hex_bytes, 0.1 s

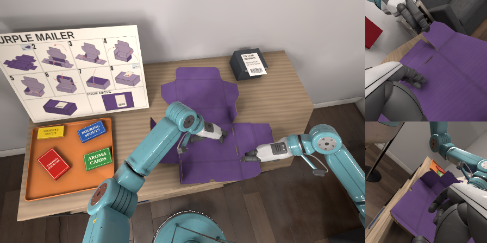R 294 641 150, -20 98 -2, -98 -20 -7, 31, tips 16 15 107, 16 78 107, 6 43 74. L 147 678 232, 2 100 2, -100 3 -7, 96, tips 15 9 123, 21 -105 124, 4 -104 126. Base. Camera 694, 8 91 41, 100 -8 0

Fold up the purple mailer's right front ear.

8028757E6800800800B537FA80C80280080080080080080080080080080080080000C8008008008008008008057F37FC800800800
